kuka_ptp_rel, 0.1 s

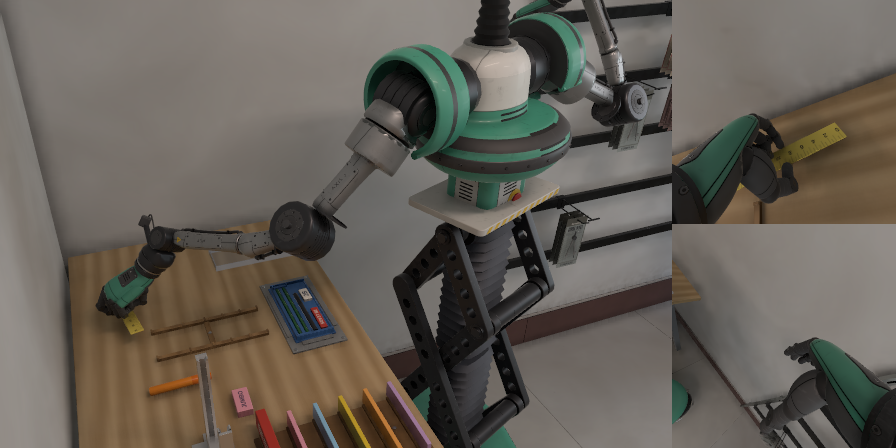R joints -31 50 97 142 101 -115 13, 175 -409 487, 0 0 -100, 100 0 0, 96, tips 15 -12 123, 21 106 124, 4 106 125, -13 107 122, -28 104 102. L joints 11 40 -1 60 8 -50 80, 452 622 30, 23 -5 -97, -20 -98 0, 13, tips 18 -26 107, 18 -65 108, 7 -44 65, -10 -41 59, -22 -41 53. Torso joints 403. Base. Camera -685 1042 901, 63 -59 -50, -68 -73 1

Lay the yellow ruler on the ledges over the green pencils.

R: PTP_REL {A1 -0.03, A2 0.05, A3 -0.06, A4 0.00, A5 -0.03, A6 0.05, A7 0.05}
L: PTP_REL {A1 -6.50, A2 0.29, A3 2.33, A4 8.59, A5 -0.10, A6 -2.96, A7 2.05}
L: GRIP(0.0)
